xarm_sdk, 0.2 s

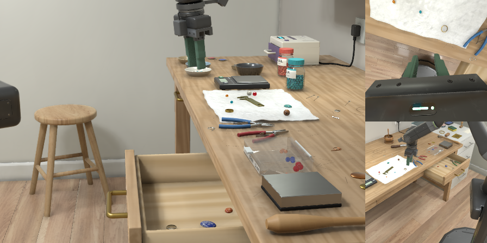R 212 573 900, 2 12 -99, 99 -14 0, 35. Camera 1392 -339 1154, -78 57 -26, 59 81 0
arm.set_servo_cartesian([212.4, 572.6, 900.0, 179.8, -7.1, 81.7])
arm.set_gripper_position(272)

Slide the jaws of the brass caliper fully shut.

arm.set_servo_cartesian([219.4, 597.7, 893.2, 179.7, -8.5, 96.2])
